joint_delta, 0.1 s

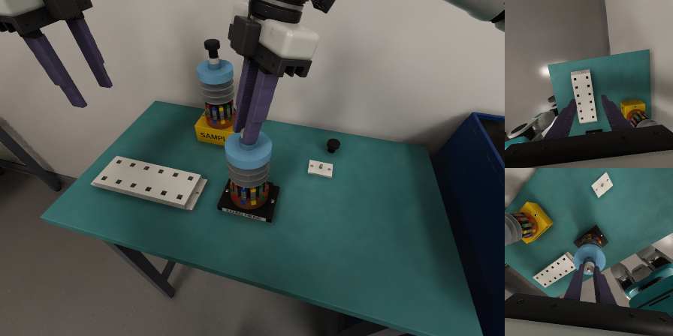R joints 104 9 -85 74 114 -93 123, 451 42 210, -14 21 -97, -83 -56 0, 22. L joints 114 47 -97 74 103 -104 -74, 524 340 228, 0 0 -100, 98 -19 0, 60. Torso joints 345. Base. Head 5 49. Camera 148 6 462, 66 5 -75, 8 -100 0

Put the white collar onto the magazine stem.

R486508506494509505489478 L500499500499500500500500
